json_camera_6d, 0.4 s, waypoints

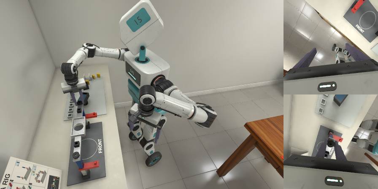R -406 53 980, -5 74 67, 89 -28 37, 31. L 10 194 743, -4 74 67, -87 -35 34, 128. Base. Camera 989, 4 -74 -67
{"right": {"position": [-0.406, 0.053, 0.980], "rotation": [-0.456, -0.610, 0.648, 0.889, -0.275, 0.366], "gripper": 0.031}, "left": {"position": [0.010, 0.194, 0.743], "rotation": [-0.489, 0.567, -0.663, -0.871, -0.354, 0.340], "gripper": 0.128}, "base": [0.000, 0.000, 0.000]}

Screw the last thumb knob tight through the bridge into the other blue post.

{"right": {"position": [-0.407, 0.055, 0.981], "rotation": [0.456, -0.583, 0.672, 0.889, 0.333, -0.314], "gripper": 0.021}, "left": {"position": [0.010, 0.194, 0.743], "rotation": [-0.489, 0.567, -0.662, -0.871, -0.354, 0.340], "gripper": 0.128}, "base": [0.000, 0.000, 0.000]}
